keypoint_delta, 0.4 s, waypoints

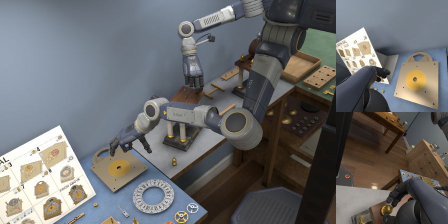R 66 849 1186, 0 100 -1, 19 -1 -98, 21, tips 15 29 125, 23 65 126, 7 65 125, -10 40 66, -21 40 59. L -189 897 886, 0 100 0, 99 0 -12, 96, tips 13 16 122, 22 -115 120, 4 -116 123, -14 -114 119, -21 -38 54. Base. Camera 1889, -4 63 77, 100 7 0

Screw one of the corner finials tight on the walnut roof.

R501500501498501505500501496t500500500m500500500r500500500l500500500 L501500501500499500500499500t499500500i500498499m500499500r500500500l500501501 B500500500
